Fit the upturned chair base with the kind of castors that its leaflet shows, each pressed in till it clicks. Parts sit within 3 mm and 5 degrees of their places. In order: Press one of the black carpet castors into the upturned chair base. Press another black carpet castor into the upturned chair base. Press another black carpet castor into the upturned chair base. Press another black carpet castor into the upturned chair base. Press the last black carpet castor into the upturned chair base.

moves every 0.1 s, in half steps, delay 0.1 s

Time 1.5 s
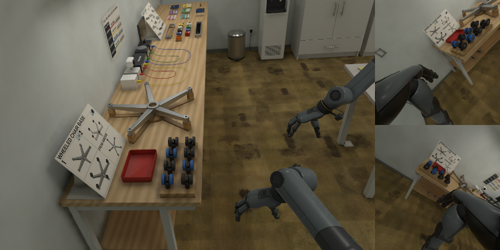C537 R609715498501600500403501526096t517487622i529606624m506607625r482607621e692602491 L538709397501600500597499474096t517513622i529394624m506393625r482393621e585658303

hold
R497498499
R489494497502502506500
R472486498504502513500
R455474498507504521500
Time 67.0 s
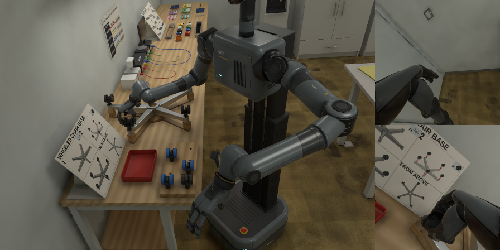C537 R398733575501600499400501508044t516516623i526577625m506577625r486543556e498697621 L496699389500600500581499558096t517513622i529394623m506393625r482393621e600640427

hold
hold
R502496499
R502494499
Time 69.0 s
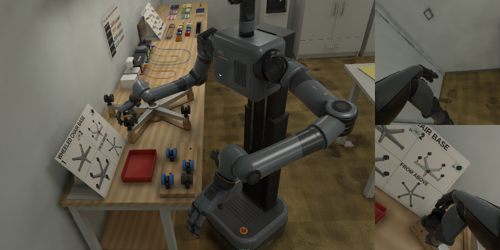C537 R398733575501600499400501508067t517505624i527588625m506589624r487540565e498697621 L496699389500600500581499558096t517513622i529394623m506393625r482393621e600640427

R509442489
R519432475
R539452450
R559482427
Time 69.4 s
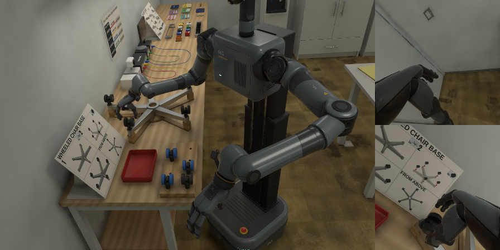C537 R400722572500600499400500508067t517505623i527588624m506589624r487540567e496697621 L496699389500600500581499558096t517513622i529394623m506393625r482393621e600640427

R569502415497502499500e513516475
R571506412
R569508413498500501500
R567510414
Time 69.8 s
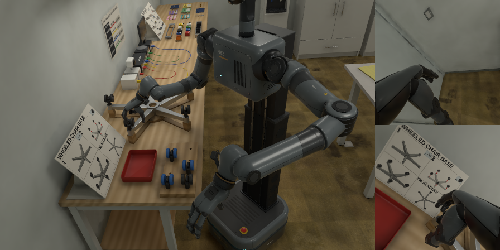C537 R414720555500600498400501509067t517505623i527588624m506589624r487540567e498700615 L496699389500600500581499558096t517513622i529394623m506393625r482393621e600640427

R567510414
R569510413497500499500
R569510413e507512456
R569510413e504510455
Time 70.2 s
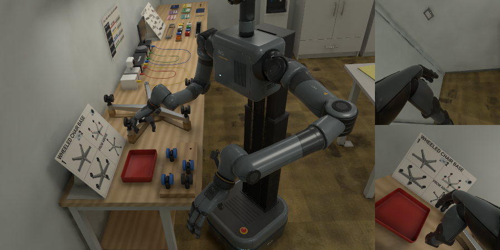C537 R429722537500600497400500509067t517505623i527588624m506589624r487540567e501704606 L496699389500600500581499558096t517513622i529394623m506393625r482393621e600640427

R569510415497500499500e507510449
R569510413
R569508413498498501500e494506449
R569508415498498501500e483500453
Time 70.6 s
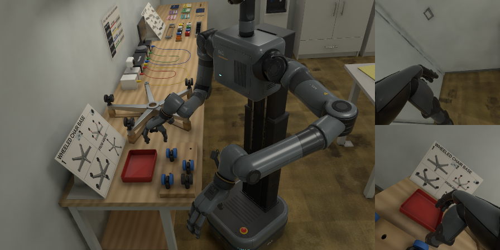C537 R444724518500600496400500509067t517505623i527588624m506589624r487540567e503706595 L496699389500600500581499558096t517513622i529394623m506393625r482393621e600640427

R568510416e493500446
R568510416497500499500e507500435
R569510413e516498432
R568512416497500499500e519494433
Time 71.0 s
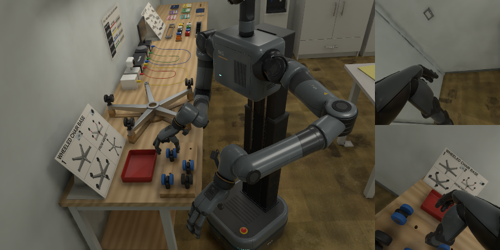C537 R459726499499600495400500509067t517505623i527588624m506589624r487540567e502706583 L496699389500600500581499558096t517513622i529394623m506393625r482393621e600640427

R559518427e518492444
R548526441e503492457
R537530457e485492471
R526528469e477492482
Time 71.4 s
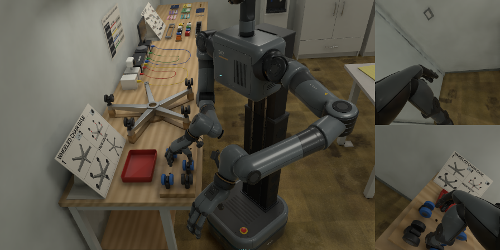C537 R471729484500600494400500509067t517505623i527588624m506589624r487540567e504704570 L496699389500600500581499558096t517513622i529394623m506393625r482393621e600640427

R515522481e480494490
R507514489e486496494
R503506495e491498499
hold
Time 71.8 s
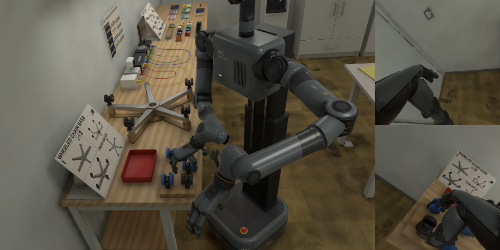C537 R476735478500600494400500509067t517505623i527588624m506589624r487540567e500703567 L496699389500600500581499558096t517513622i529394623m506393625r482393621e600640427

hold
R501500502
hold
hold
R501516502
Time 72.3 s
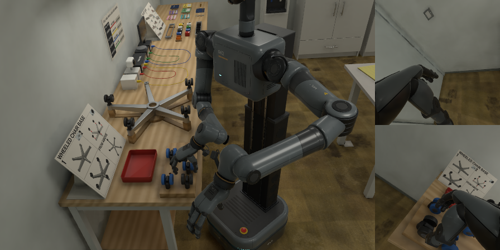C537 R476735478500600494400500509067t517505623i527588624m506589624r487540567e500703567 L496699389500600500581499558096t517513622i529394623m506393625r482393621e600640427

R499536503497500499500
R498552501
R499556498t500503500i500496500m500497500
R501544497499500498500t500509500i499490500m500492500
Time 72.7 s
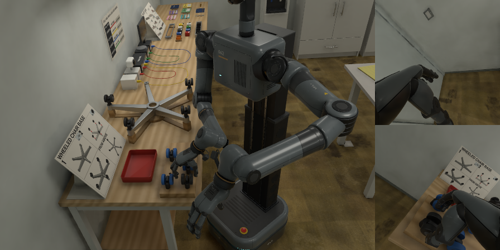C537 R476744478500600493400501509067t517505623i527588624m506589624r487540567e500703569 L496699389500600500581499558096t517513622i529394623m506393625r482393621e600640427

R502528499t500512500i499487500m500488500
Rt500512500i499487500m500488500
R500504500t500511500i499490500m500488500
R500500500t500505500i500498500m500499500
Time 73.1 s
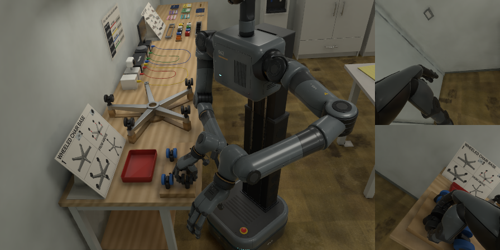C537 R476749477501600493400502509048t517513624i526577625m506578624r487540567e501704569 L496699389500600500581499558096t517513622i529394623m506393625r482393621e600640427

Rt501519497i500493499m500495498r500500498
Rt503533492i499487497m500489496r500500497
Rt503535491i499484497m500485495
Rt504536490i498480496m500481495r500500497
